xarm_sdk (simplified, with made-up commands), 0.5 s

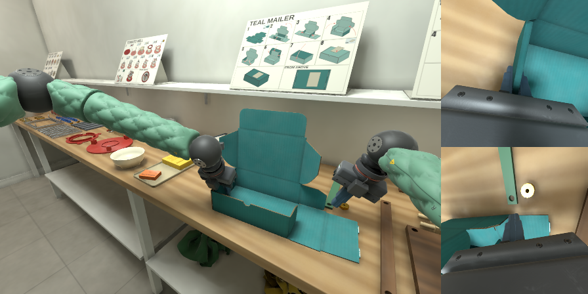R 925 -405 848, 12 36 -92, -3 -93 -37, 0. L 858 -73 832, 48 -2 -88, -3 -100 0, 9. Base. Camera 354 -345 1229, 80 46 -39, 48 -88 -3
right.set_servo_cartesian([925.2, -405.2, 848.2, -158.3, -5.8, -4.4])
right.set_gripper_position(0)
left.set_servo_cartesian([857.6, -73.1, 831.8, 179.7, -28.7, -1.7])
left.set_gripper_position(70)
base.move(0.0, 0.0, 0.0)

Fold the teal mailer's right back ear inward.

right.set_servo_cartesian([926.8, -360.2, 838.5, -151.2, -7.0, -5.8])
right.set_gripper_position(1)
left.set_servo_cartesian([857.6, -72.8, 831.9, 179.7, -28.9, -1.6])
left.set_gripper_position(5)
base.move(-0.2, -0.2, -0.1)
